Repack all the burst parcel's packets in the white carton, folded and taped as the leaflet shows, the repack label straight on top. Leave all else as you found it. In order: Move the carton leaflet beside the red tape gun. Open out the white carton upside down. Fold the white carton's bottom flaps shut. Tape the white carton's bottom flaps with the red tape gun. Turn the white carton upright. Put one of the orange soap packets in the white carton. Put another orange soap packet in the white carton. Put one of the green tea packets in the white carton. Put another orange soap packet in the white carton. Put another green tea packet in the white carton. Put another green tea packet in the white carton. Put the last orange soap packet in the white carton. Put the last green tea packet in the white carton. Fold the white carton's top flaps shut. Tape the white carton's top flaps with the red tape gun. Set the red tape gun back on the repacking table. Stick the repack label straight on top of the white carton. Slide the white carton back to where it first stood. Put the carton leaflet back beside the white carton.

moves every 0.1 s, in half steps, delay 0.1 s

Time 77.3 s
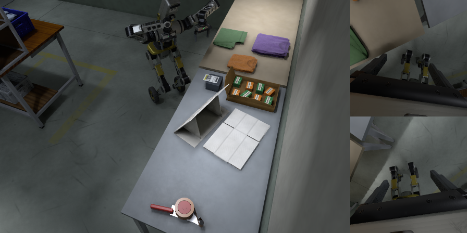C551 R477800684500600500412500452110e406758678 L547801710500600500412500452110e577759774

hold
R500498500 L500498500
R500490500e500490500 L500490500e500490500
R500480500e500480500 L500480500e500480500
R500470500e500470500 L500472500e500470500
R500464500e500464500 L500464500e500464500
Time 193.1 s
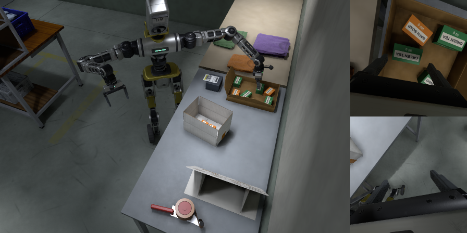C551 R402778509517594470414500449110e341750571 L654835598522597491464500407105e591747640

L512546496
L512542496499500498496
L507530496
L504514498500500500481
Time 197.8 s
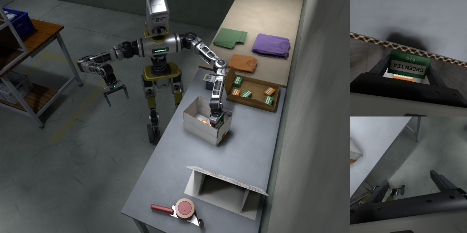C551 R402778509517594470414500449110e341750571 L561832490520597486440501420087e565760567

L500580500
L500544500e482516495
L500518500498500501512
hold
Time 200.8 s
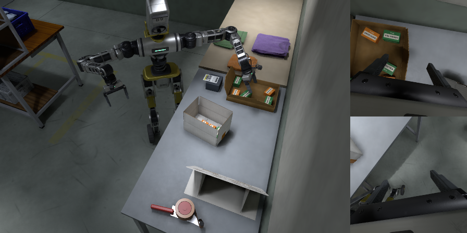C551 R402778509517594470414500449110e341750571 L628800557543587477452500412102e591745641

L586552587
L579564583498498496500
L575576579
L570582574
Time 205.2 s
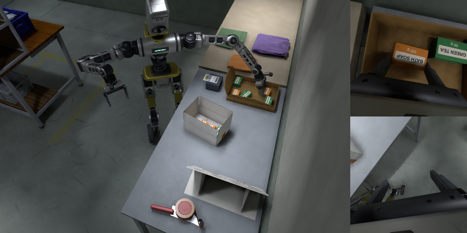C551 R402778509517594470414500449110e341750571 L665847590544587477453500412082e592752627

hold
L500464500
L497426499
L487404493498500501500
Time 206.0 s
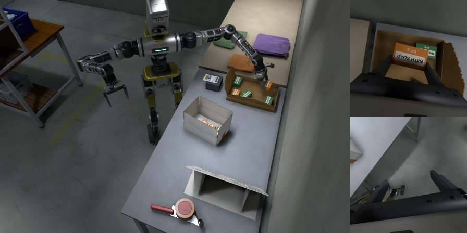C551 R402778509517594471414500449110e341750571 L657816582544587476451500413082e589745647

L434398435500504500500
L426412427
L415432419500506500500
L407452412500506500500
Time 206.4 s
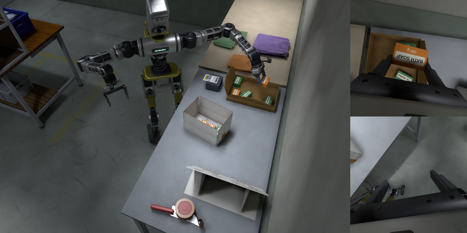C551 R402778509517594470414500449110e341750571 L644799569544586475450500413082e588745648

L402474406
L401490404501504502500
L399500405501506502500
L399504405
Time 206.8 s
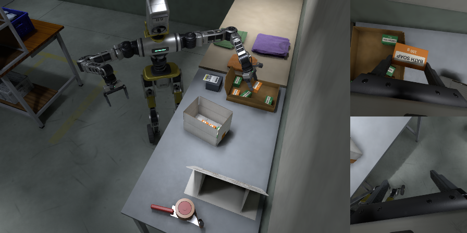C551 R402778509517594470414500449110e341750571 L620794547542587474447501415082e592746633

L399504405498504501500
L401504404498504501500e500504402
L402504406500504500500e492500394
L402502406500504500500e481502391
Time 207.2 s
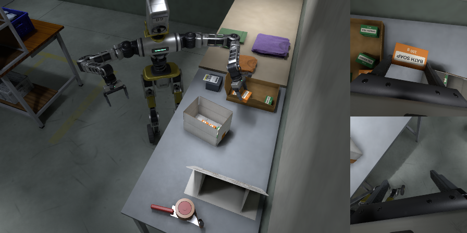C551 R402778509517594470414500450110e341749571 L601795529541587473445500417082e592747617

L400502407500504500500e473504391
L399502405498504501500e463500389
L400502407497506499500
L400502407
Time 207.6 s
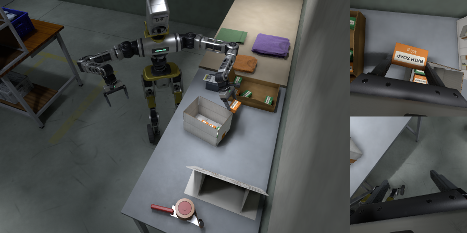C551 R402778509517594470414500449110e341750571 L580795508541587471443500418082e587747593

L400502407500504500500
L420502424
L459502462
L491500491
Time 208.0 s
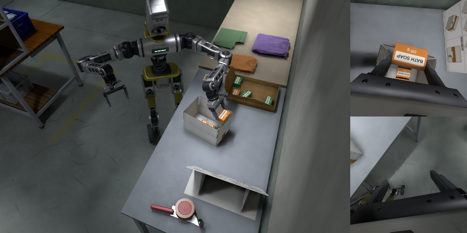C551 R401778509517594471414500450110e341750571 L561796490540587471441500419082e572748571

hold
hold
hold
L501542502
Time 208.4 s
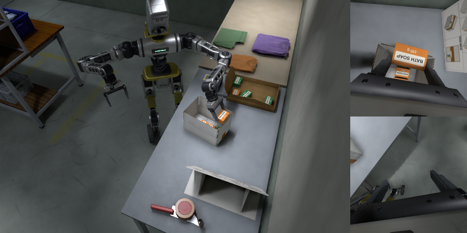C551 R402778509517594470414500449110e341750571 L561796490540587470441500419082e572748571

L503586501e498530501
L502610499
L501612502
L500608500
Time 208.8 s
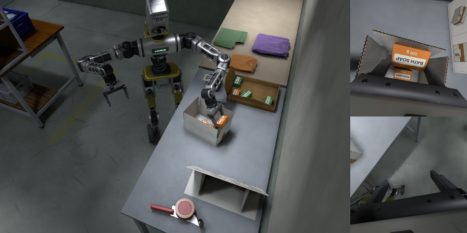C551 R402778509517594470414500450110e341750571 L561817490540587471441500419081e570757571

L500598500
L500582500
L500562500e485524496
L500536500e489512496
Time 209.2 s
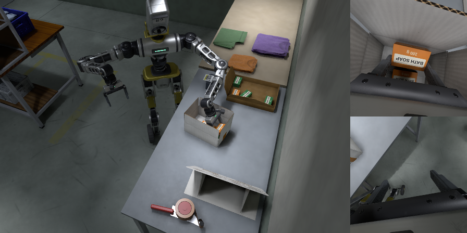C551 R402778509517594470414500449110e341750571 L561834490540587471441500419081e568764570

L500514500500500500510e495506498
L500506500e500500500
hold
hold
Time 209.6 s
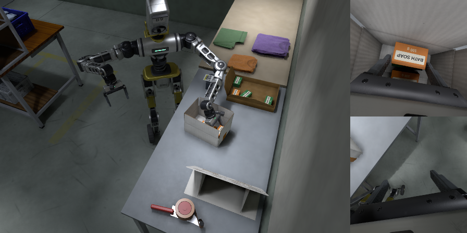C551 R402778509517594471414500449110e341750571 L561837490540587470441500420091e566766569

hold
hold
hold
L500456500
L500410500
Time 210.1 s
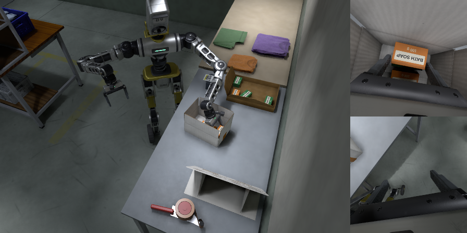C551 R402778509517594470414500449110e341750571 L561836491540587471441500420091e566766569

L500378500
L501370502e522438509
L508366507501500502500
L517378521505502506503
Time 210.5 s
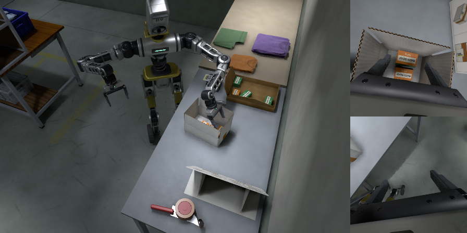C551 R402778509517594471414500449110e341750571 L562806491540587470440500420091e572752572

L542428557514504515500
L568478591522506522503
L581506609524508526500
L583510613525508528500
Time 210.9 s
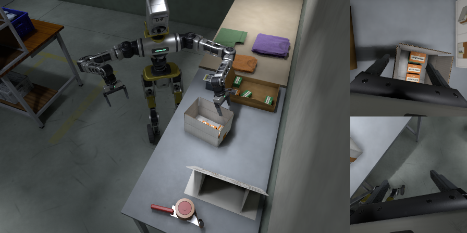C551 R402778509517594471414500449110e341750571 L572797505528594479438501422097e580748581

L581510614525508528500e542492589
L580510612525508528505
L581510614525508528500
L581512614527508527500
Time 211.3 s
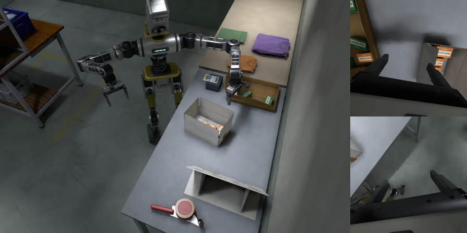C551 R402778509517594470414500449110e341750571 L589799529507600495432501426102e590747602

L579516610524508526500
L579524606522506522504
L578540602518506518500
L573556598513504513500
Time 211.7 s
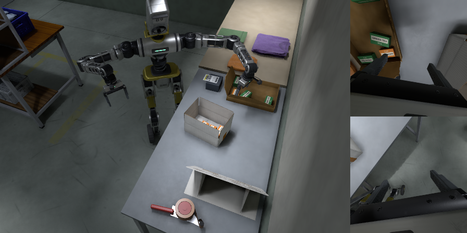C551 R402778509517594470414500449110e341750571 L608805555487598513428500431106e592748616

L569572589509502509500
L564584580
L561592573
L555588566
